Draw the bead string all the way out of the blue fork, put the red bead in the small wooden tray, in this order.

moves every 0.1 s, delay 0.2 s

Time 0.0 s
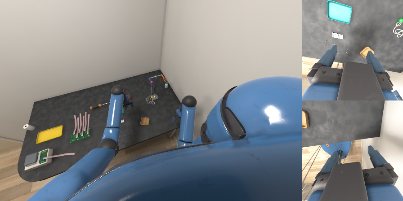C558 R553689326500600500592500539094e542655251 L449688346500600500592500539094e446644267

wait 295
R491490510505500502460
R481479520511501504460
R474473527514501505460
R470470532515501506500
R469469534516501507460
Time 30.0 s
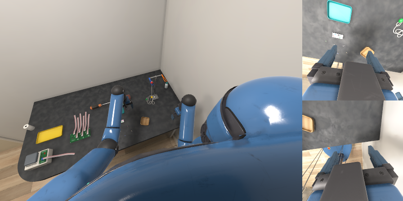C558 R549684331497600508592499538094e542655252 L449689346500600500592500539094e446644267

R469470535516501507500
R468471535515501507500
R468471535513501506500
R468472535512501505500
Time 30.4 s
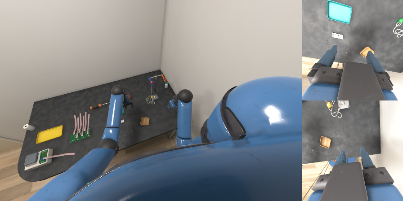C558 R536671346489594531593499536043e543656258 L449689346500600500592500539094e446644267

R467474535511501505500
R467476536509501504500
R468477536506500503500
R468478535503500501500
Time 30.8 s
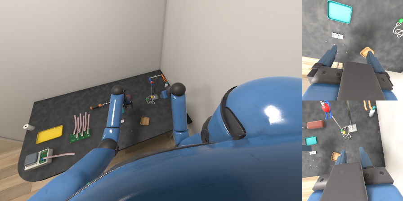C558 R521659361483586548594500535043e542656269 L449688346500600500592500539094e446644267

R469480533
R473484529
R479488522501500501500
R489493512
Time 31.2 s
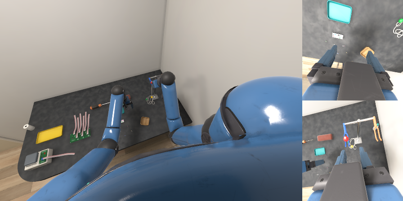C558 R507649377481583553594500534043e536652287 L449689346500600500592500539094e446644267

R497497503
hold
hold
hold
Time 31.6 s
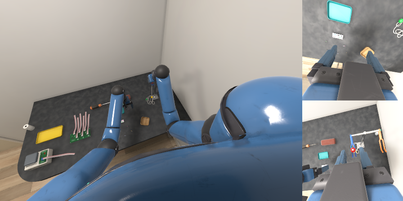C558 R501646383481583553594500534043e533650294 L449689346500600500592500539094e446644267

hold
R498509505
R496518510
R496518510
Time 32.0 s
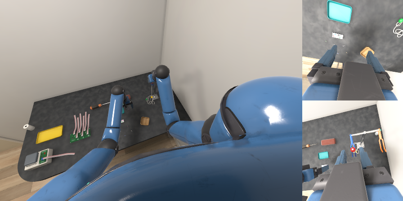C558 R501646383481582553594500534043e532650294 L449689346500600500592500539094e446644267

R497513508
R499507504
hold
hold
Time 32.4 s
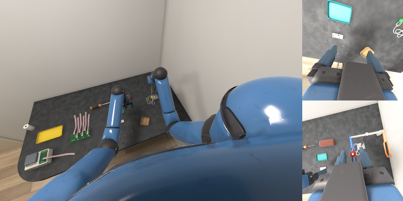C558 R500653387481582553594500534043e533650293 L449689346500600500592500539094e446644267

R500500500500500500471
R500500500
hold
hold
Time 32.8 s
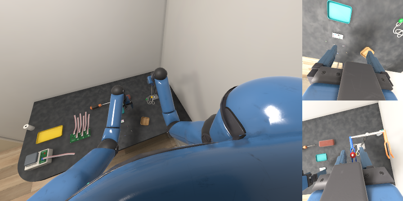C558 R500654387481583553594500534042e533650293 L449689346500600500592500539094e446644267

hold
hold
R500498499
R502493495500500500495
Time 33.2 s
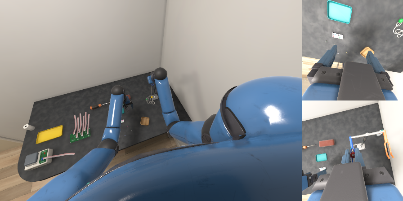C558 R500654387481582553594500534018e533650293 L449689346500600500592500539094e446644267

R504487489
R507489481
R509494474
R511500469500499500500
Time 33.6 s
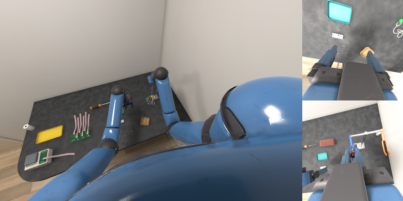C558 R501650384481582553594500534018e533650293 L449689346500600500592500539094e446644267

R512507468500497500500
R511523473500494500500
R508539479501492500500
R504548486501492501500
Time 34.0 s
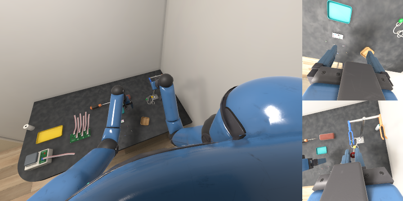C558 R506652371479582553593500537018e537653283 L449689346500600500592500539094e446644267

R500552491501493501500
R496552492501493501500
R492551490501493500500
R489551487501494500500
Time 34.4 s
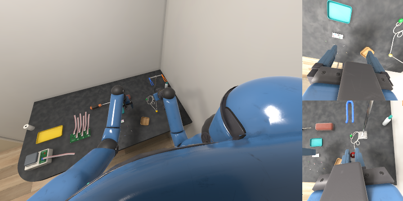C558 R507674365472581551588501548018e542656266 L449688346500600500592500539094e446644267

R487549485501494501500
R485547481501494501500
R482544478501495500500
R479541473501496500500
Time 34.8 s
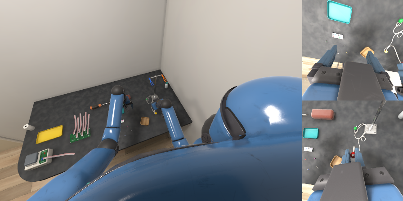C558 R502696360467581549583500556018e545656256 L449689346500600500592500539094e446644267

R477537470501496501500
R476531469501497501500
R477524469500498500500
R480517474
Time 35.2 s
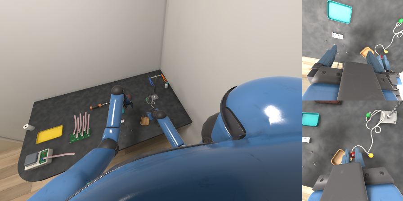C558 R492714347463580548579500561018e550655250 L449689346500600500592500539094e446644267

R485511480
R492505489
hold
R499500500
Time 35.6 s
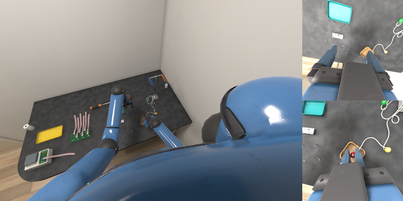C558 R485721337463580548579499562018e554654249 L449689346500600500592500539094e446644267

hold
R500501500
R500507500
R500513500
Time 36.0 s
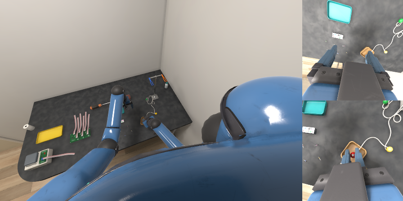C558 R484721337463580547579500562018e555654249 L449689346500600500592500539094e446644267

R500513500
R500510500500500500512
R500506499
hold
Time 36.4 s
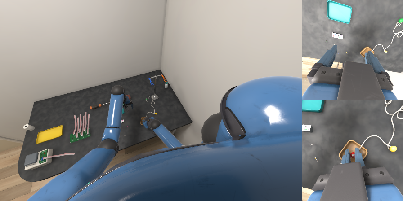C558 R484726337463580547579500562018e554654250 L449689346500600500592500539094e446644267

hold
R501497499
R503487497
R505475493500500500530
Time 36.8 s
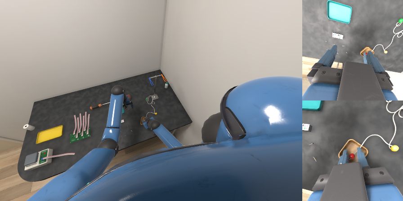C558 R484727337463580547579500562030e554654250 L449689346500600500592500539094e446644267

R510465487
R515461482
R515466481
R512475484
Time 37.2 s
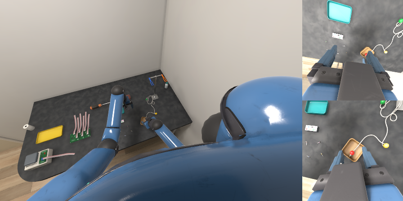C558 R488715333463580547579500562060e558653245 L449689346500600500592500539094e446644267

R507486492
R502496498
hold
hold
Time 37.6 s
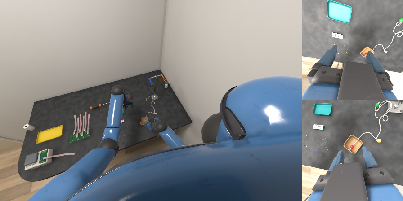C558 R492705328463580548579500562060e563650238 L449688346500600500592500539094e445644267

hold
hold
hold
hold
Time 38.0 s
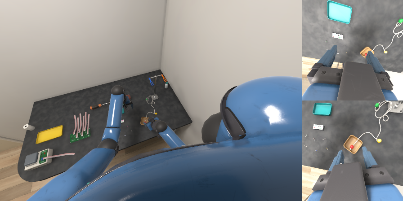C558 R492706327463580547579500562060e564650237 L449689346500600500592500539094e446644267

hold
hold
hold
hold
hold
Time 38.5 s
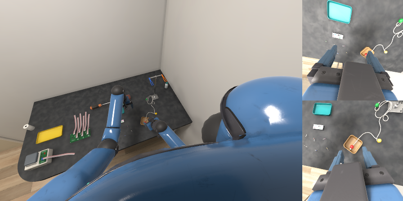C558 R492706327463580547579500562060e564650237 L449689346500600500592500539094e446644267

hold
hold
hold
hold
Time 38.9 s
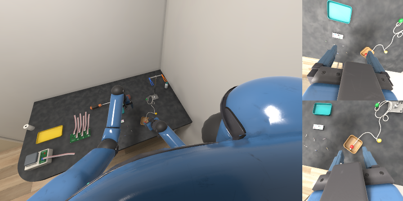C558 R492706327463580547579500562060e564650237 L449689346500600500592500539094e446644267

hold
hold
hold
hold
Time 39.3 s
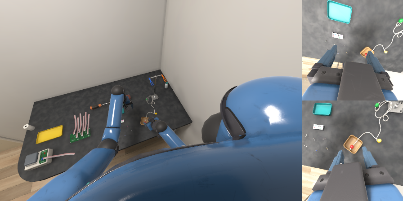C558 R492706327463580547579500562060e564650237 L449689346500600500592500539094e446644267

done
